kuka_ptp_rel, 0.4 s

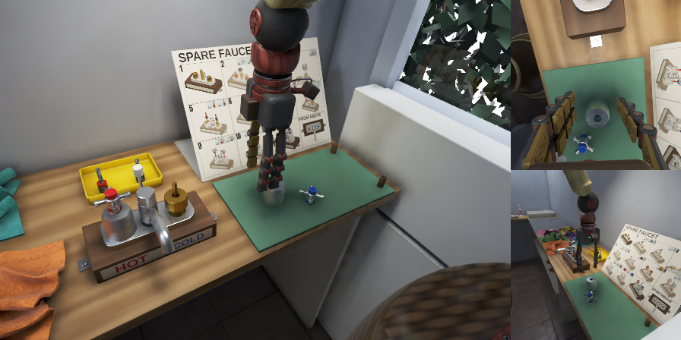R joints -14 18 42 94 1 26 -91, 522 123 968, 0 1 -100, 97 24 0, 63. Torso joints 380. Camera 57 256 1350, 76 -20 -62, -19 -98 9

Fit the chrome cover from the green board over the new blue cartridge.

PTP_REL {A1 4.17, A2 1.71, A3 0.65, A4 -1.05, A5 0.25, A6 -1.54, A7 -9.75}
